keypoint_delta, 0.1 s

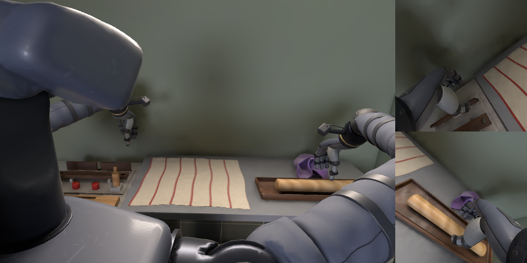R 419 377 721, 0 100 -1, -7 1 100, 55, tips 15 12 124, 21 82 126, 4 82 125, -12 83 122, -28 85 110. L -249 350 899, 0 100 0, -4 0 -100, 50, tips 15 -14 124, 21 -79 125, 4 -79 125, -12 -80 122, -27 -82 110. Base. Camera 1320, 1 33 94, 100 -2 0

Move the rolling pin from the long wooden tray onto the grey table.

R500500499500500501500499501t500500500i500500499m500500500r500499500 L500500500501500505500500496t500500499i500500500m500500500r500500500 B500500500
